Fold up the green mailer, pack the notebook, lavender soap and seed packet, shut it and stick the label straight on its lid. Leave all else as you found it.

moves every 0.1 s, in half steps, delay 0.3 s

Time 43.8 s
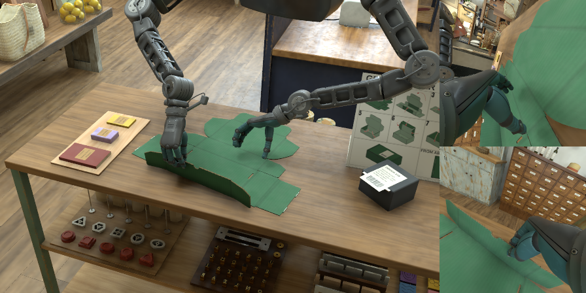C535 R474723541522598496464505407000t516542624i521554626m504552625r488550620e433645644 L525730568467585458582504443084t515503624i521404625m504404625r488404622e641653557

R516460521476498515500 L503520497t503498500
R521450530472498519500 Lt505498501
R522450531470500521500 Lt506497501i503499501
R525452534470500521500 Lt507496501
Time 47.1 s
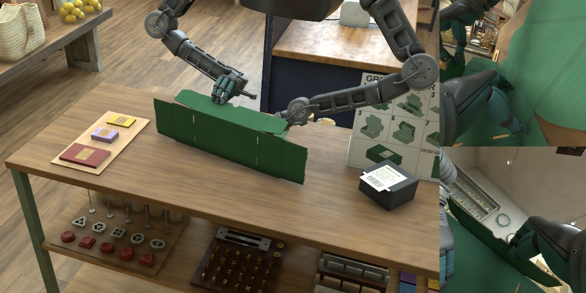C535 R501696585465530411503406467000t514541624i520554626m504552625r488550620e444666677 L525734568466584458582504443085t515503624i521404626m504404625r488404622e640656559

R474490446531500481500e474476488
R474494446533500480500e473476484
R472498447533498480500
R471502446533498480500t504533483r500498499 Li505500499
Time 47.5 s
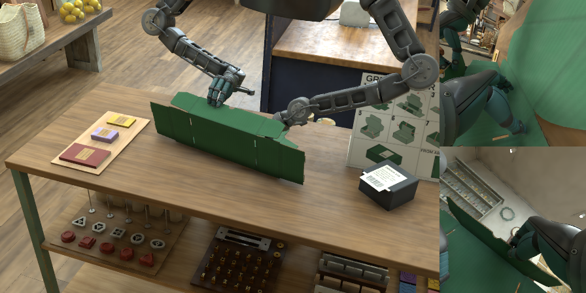C535 R497695579468543415496410456000t514541624i520554626m504552625r488550620e442664677 L525734568467584457582504443085t515503624i521403626m504404625r488404622e640656559

R470508447534500478500
R470512447534500478500
R469516450533498480500e482476468 Lt509486502
R469522450533498480500e483476462 Li504501501
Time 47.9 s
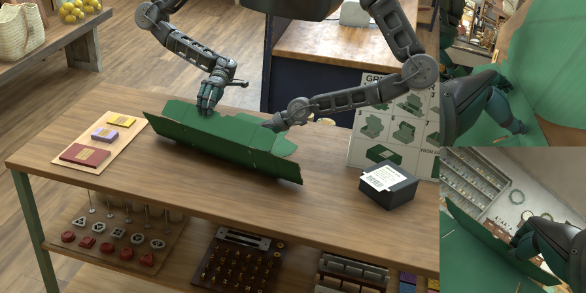C535 R491696568477565428483424437000t514541624i521554626m504553625r488550620e437659674 L525735568467584457583503444085t515503624i521403625m504404625r488404622e640656559

R468526451533500480500e487478461
R472526458531500481500 Li504502501
R483516475519500489500 Lt509486501i504502501
R493506492 Li504503501
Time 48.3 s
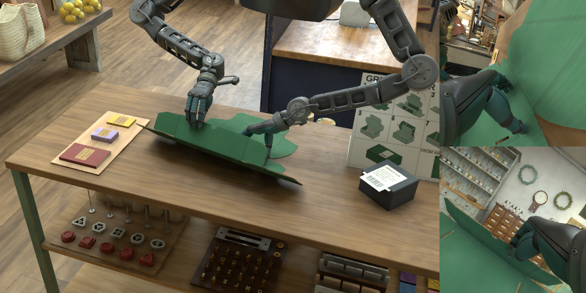C535 R484700557489583445473444421000t515541624i521554626m504553625r488550620e433654668 L525735568468584456583503444085t515503625i521403625m504404625r488404622e640656560

hold
hold
L504496505i503503501
L507472502504500499500
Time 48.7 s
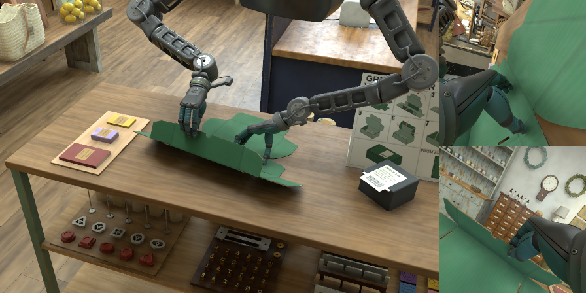C535 R482703553495589455469456416000t515541624i521554626m504553625r488550620e432652663 L525735568467584457583503444084t515502625i521403625m504404625r488404622e640656560

L515456490507496499500t507492500
L529454472510490496500t495507500i498500500
L550462454513484494500t492512499i497499499
L566472442518480493500t492512499
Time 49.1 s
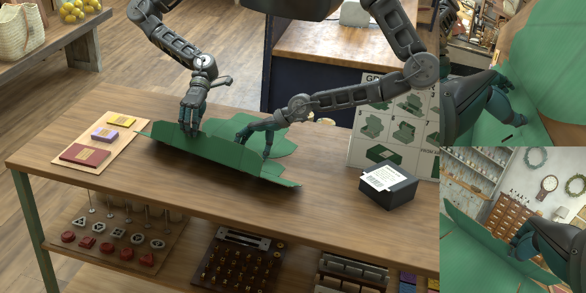C535 R482703553495589455469456416000t515541624i521554626m504553625r488550620e432652663 L526731568469585458583503445070t523490626i524405626m504404625r488404622e641654558

L574476433519476491500
L576476429521474490500
L575478431521474490500
R499504498504500499500 L573480431521474490500
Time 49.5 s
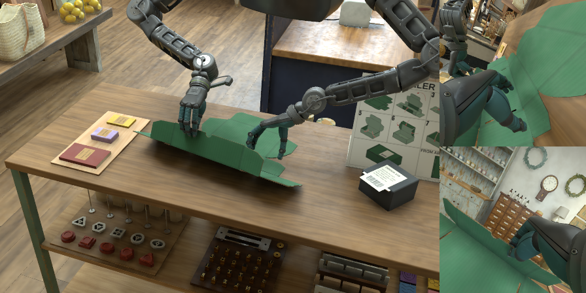C535 R482703553495589455469455416000t515541624i521554626m504553625r488550620e432652663 L538723558478591464590504456081t516500625i522405625m504404625r488404622e649642555

R490518485512500492500 L561484436519474491500
R481532472522500486500 L546488441519472494500
R475538466527500482500 L529496451517470495500
R475538466527500482500 L510504457514468498500
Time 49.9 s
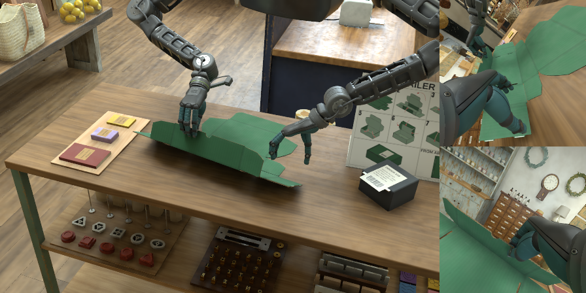C535 R481704553496590457469458415000t515541624i521554626m504553625r488550620e432652663 L555719543491597476597503475083t515502625i521405625m504404625r488404622e657627553

R478540469528500483500e499480456 L491512465511466501500
R479542470528500483500e500478452 L478516472510466502500
R481544472527500482500 L470516475511466504500
R483542478525500483500 L469518477511464504500
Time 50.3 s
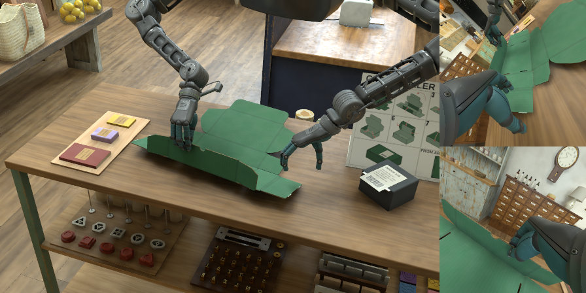C535 R477713546508597475465479409000t515541624i521554626m504553625r488550620e432649656 L560719533498599486600502498083t515502625i521405625m504404625r488404622e659622554

R491526487516500488500 L470518475510464502500
Rt503532483r501496498 L470518475510464502500
L470518475508464503500
L469520477508466503500
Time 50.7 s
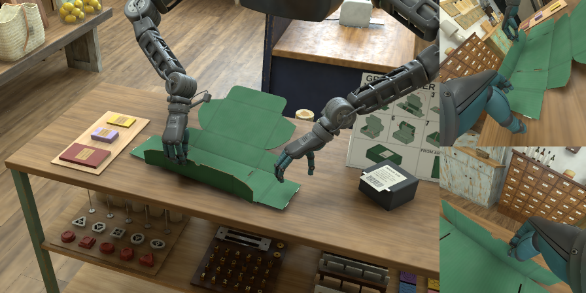C535 R474722541519598494464502407000t515541624i521554626m504553625r488550620e433646646 L554723528499600494597503525083t515502625i521404625m504404625r488404622e655629553

R500502500 L470520475510466502500e470536497
L472518477510466502500
L481508485505478503500
L495504497
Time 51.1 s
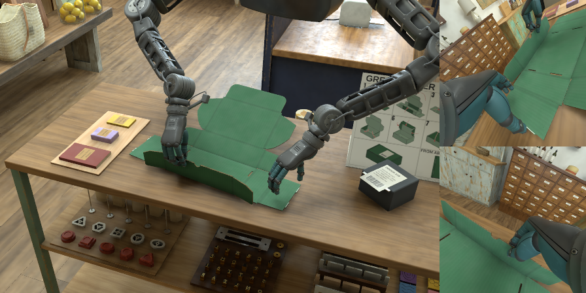C535 R474722541520598495464503407000t515541624i521554626m504553625r488550620e433646645 L547727523498600501587502549083t515502625i521404625m504404625r488404622e650638553

hold
R500500500
Rt502525488i499482492m500498499r500498499 L500502503
Rt500509497i500494498m500499500r500499500 L503514516500496500500
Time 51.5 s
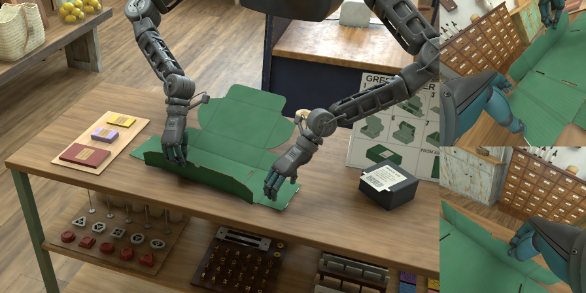C535 R474722541520598495464503407000t515541624i521554626m504553625r488550620e433646645 L544728521496600504580501561083t515502625i521404625m504404625r488404622e646643553

Rt500499500i501501500m500501500r500501500 L507528529500490500500
Rt501497500i502503500m500503500r500503500 L507534526500492500500
R498498501t501495500i501505500m500505500r500504500 L505532514500496500500
R497486500t500484499i500515500m500515500r500518501 L503530503
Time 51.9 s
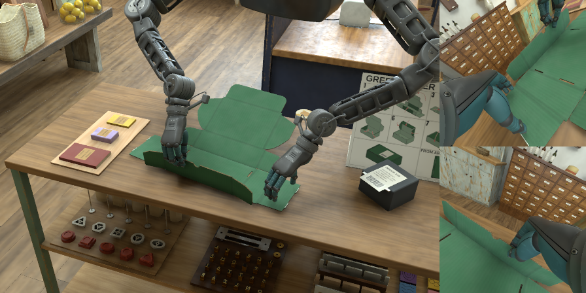C535 R474722541520598495464503407000t514540624i519554626m504553626r488551620e433646645 L544730523496600504578501562083t515502625i521404625m504404625r488404622e646644553

R494470502t500482499i501517498r500515501 L500528500
R488456511499502498500t500487500i500513499m500513500 L503526503
R483450523497504497500i500505499r500508501
R472462541495512491500e470480550 Lt499495501m500495502
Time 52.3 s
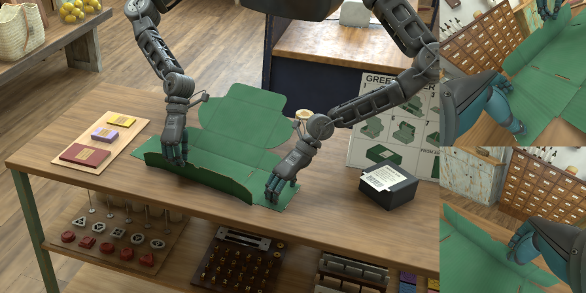C535 R474720541521598495464503407018t515531624i520564626m504563626r488561621e433645645 L544735525495600503576502565084t515504624i521404625m504406625r488404622e646648556

R464480556491520487500e473488572 Lt499494501m500494502
R456496571487526482500e477496592 Lt499493501m500493502
R454504578486528481500 Lt499492501m500492502
R451506577486530481500 Lt499492501m500492502
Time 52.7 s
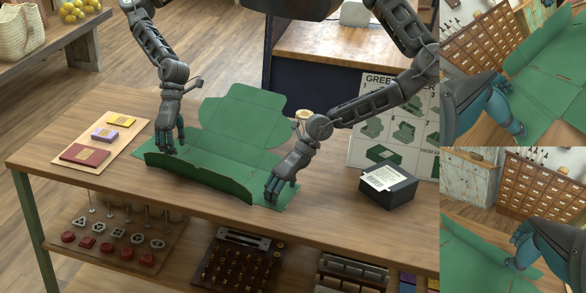C535 R469711547524596490458501409036t515521624i521572625m504572626r488572622e428641652 L544735524495600503576502565085t515506624i521404625m504408624r488404622e646648556

R452506576486528481500 L507526508t499491501m500491502
R457508578487526479500
R461508580487522479500 Lt499491501m500491501
R472510580487516479500 Lt499490501m500490501
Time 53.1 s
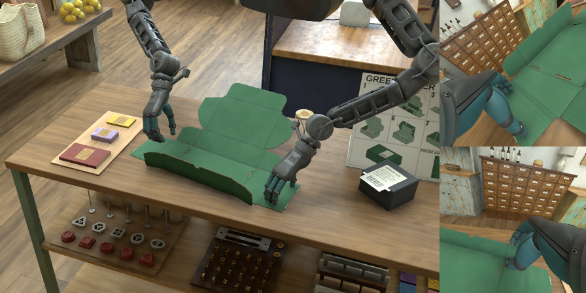C535 R459711562534590474439500421036t515521624i521572625m504572626r488572622e424641673 L544735524495600503576502565085t515505624i521404625m504407625r488404622e646648556

R482510582489510478500 L505526506503500497500
R493512583489502478500
R502514581490494479500 Lt499490502m500490502
R511514570493490480500
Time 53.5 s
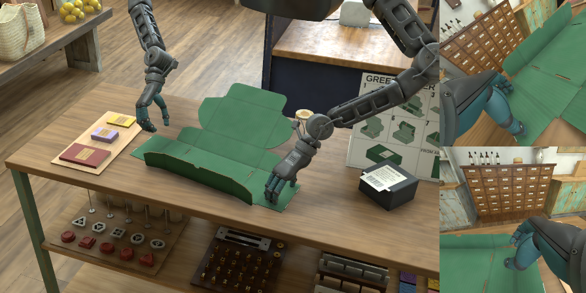C535 R452713578542581460428503430036t515521624i521572625m504572626r488572622e424636692 L545735525495600502576502565084t515504624i521404625m504406625r488404622e646648557

R513512558494488484500 Lt499490502
R516510552494486487500
R519512549495484486500 Lt499490501m499489501
R521512548497484487500 Lt499489501
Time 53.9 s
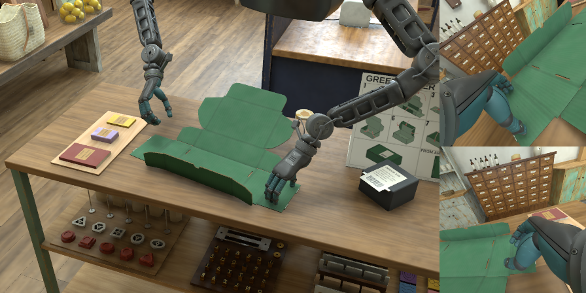C535 R454715594556571457432509427036t515521624i521572625m504572626r488572622e426630705 L545735525495600502576502565084t515503624i521404625m504405625r488404622e646648557

R521510548497484487500
R523512551495482486500 Lm499488501
R528516563493478482500
R536518578491472481500
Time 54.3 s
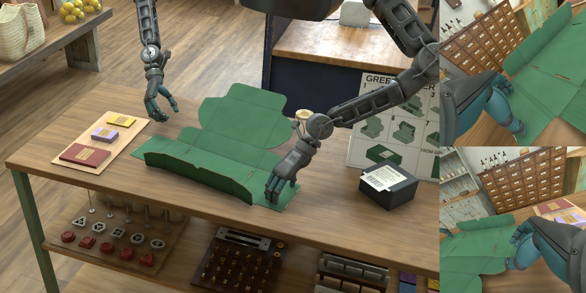C535 R459717605567564461442512420036t515521624i521572625m504572626r488572622e430629713 L545735525495600502576502565083t515503624i521404625m504405625r488404622e646648557

R538520586492470478500e527512527 Lm500488500
R538520583492470475500
R543520582492472475500
R547520575492474478500
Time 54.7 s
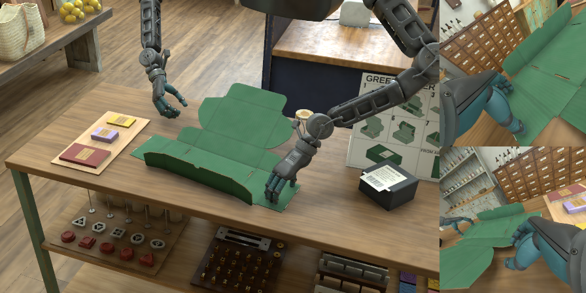C535 R466720620580552471459514410036t515521624i521572625m504572626r488572622e436632720 L545735525495600502576502565083t515502625i521404625m504404626r488404622e646648557

R564526555491482481500
R582528530491490484500
R588520500495496491500
R581510474499500496500
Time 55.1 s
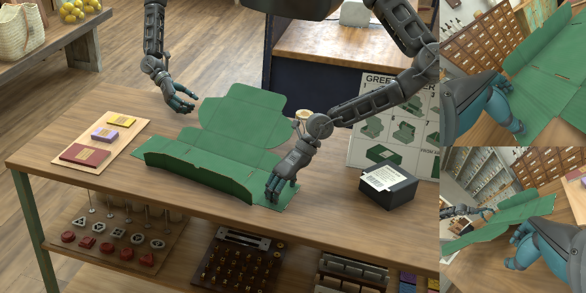C535 R477724637592536485479513403036t515521624i521572625m504572626r488572622e440636723 L545735525495600502576502565083t515502624i521404625m504404625r488404622e646648557

R576502460e526536496
R577500457500500500500 Lm500488500
R577500457
R571500459 Lt500490500
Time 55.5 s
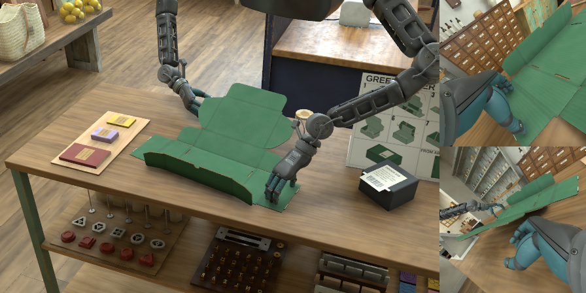C535 R496728635595529486482511402036t515521624i521572625m504572626r488572622e447645724 L545735525496600502576502565083t515502624i521404625m504404625r488404622e646648557

R544500475
hold
hold
Lm499490501
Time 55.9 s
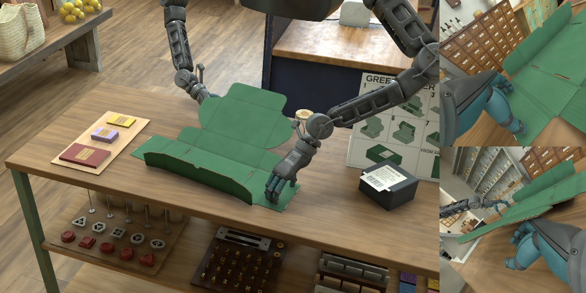C535 R512727626595529486483510402036t515521624i521572625m504572626r488572622e452653721 L545735525496600503576502565084t515502624i521404625m504403625r488404622e646648557

L501526502t500490501m499491501
hold
R496498501 Lm499492501
R494498502 Lt500489502m499493502
hold
Lm500494501
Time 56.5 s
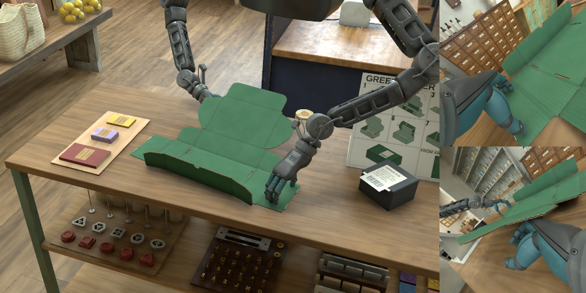C535 R513727625595529486482510402036t515521624i521572625m504572626r488572622e452654721 L545735525496600502576502565085t515503624i521404625m504401625r488404622e646648557

Lm500493501
Lm500494501
R497488487 Lt499488501
R494462463 Lt499487501
R492446446498502501500 Lm500495501
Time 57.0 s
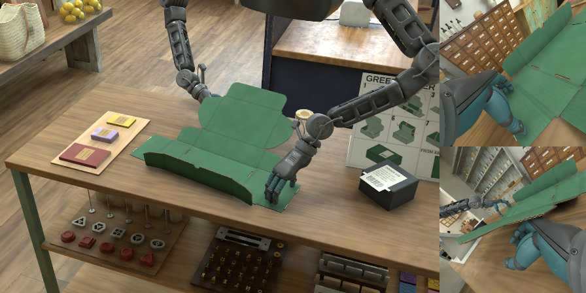C535 R512727626595529486482510402036t515521624i521572625m504572626r488572622e452653721 L545735525495600502576502565085t515503624i521404625m504402625r488404622e646648557

R496446440497508503500
R504452438497514503500
R510456435495520504500 Lm500495501
R512462431492528507500 Lt499486501m500496501
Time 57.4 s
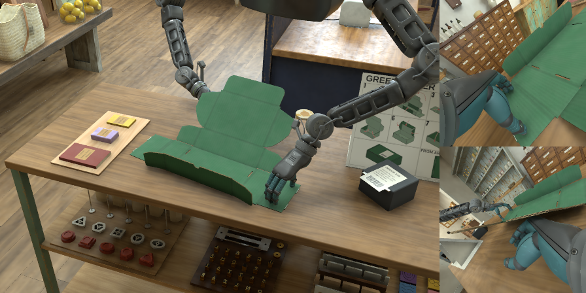C535 R511721619595529485482510402036t515521624i521572625m504572626r488572622e448652718 L545735525495600502576502565085t515503624i521404625m504403625r488404622e646648557

R513468430491532508500
R513472427491532508500 Lt499486502
R512476426492532509500i501499501 Lm500497501
R509482423495530512500
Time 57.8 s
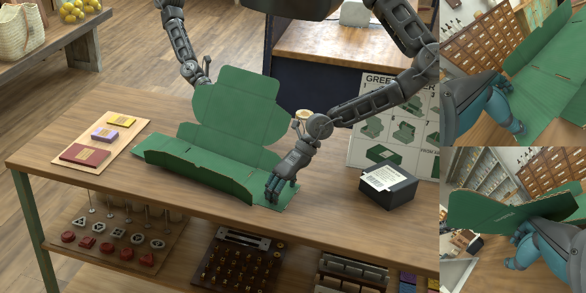C535 R513711604590531471467506406036t515521624i521572625m504572626r488573622e449655716 L545735525495600502576502565085t515504624i521404625m504403625r488404622e646648557

R509488423496524514500e530546452 Lt499486501m500497501
R510494420498518515500 Lt499486501m500498501
R511500419499516514500
R514506422502514514500m499501500 Lt499485501
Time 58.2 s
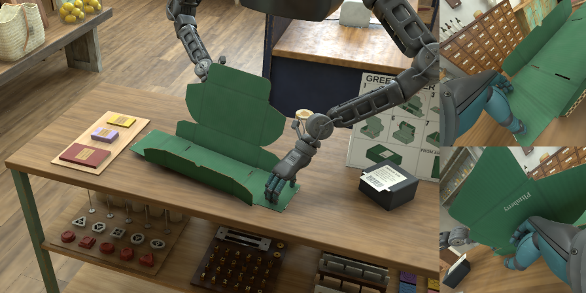C535 R515706587578535449446498416035t515521624i521572626m504571626r488572622e460666713 L545735525495600502576502565085t515503625i521404625m504402625r488404622e646648556

R515514426502512514500i499501499 Lm500499501
R510528435503510516500m499502499
R506548452503508516500e536524453 Lm500499502
R498560467505504514500m501500500r499501500 Lm500500502
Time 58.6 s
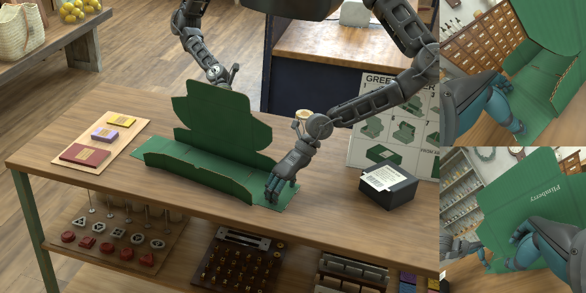C535 R518706569567542439436492424035t515521624i522571626m504571625r488572622e465675699 L545735525496600503576502565085t515503625i521404625m504402625r488404622e646648556

R494562478505502512500
R494552487504502507500r499502500 Lm500500502
R495544494r499502500 Lm500500502
R494542500 Lt499486501
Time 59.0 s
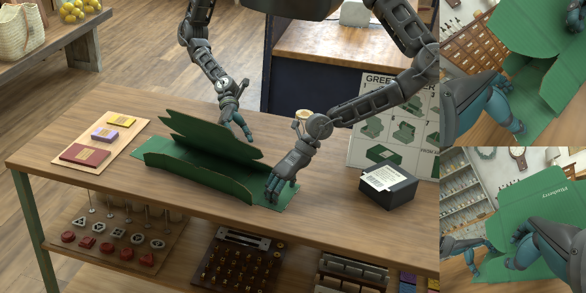C535 R519716557558551437433486427036t515521624i521572625m503573625r488572622e472680688 L545735525496600503576502565085t515503624i521404625m504402625r488404622e646648556

R496546501
R497546500 Lm501501501
Rr495508504
R498540504r494508504
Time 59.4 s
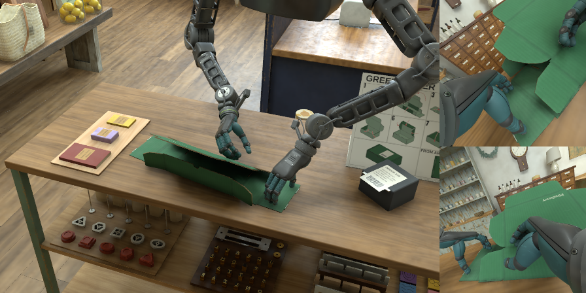C535 R518722555555553436433483428036t515521624i521572625m504572625r491568619e479682686 L544735525495600502576502565084t515503624i521404625m504403625r488404622e646648556

Rr493510505
Rr492510505
Rr491511505
Rr490511505
